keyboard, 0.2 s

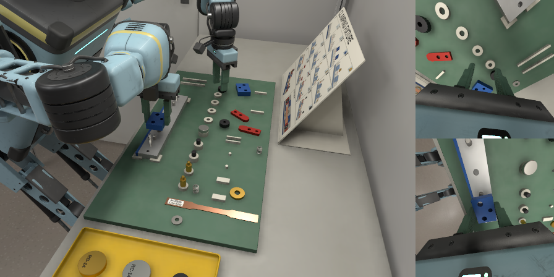R -115 482 713, -1 100 -1, 98 0 -18, 42. L 53 497 940, 0 100 -1, -41 1 91, 44. Base. Camera 1385, 2 61 80, 100 -3 0

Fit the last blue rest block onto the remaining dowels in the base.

R> a1 f10 w1 e1 x10 L> d22 r1 w16 q19
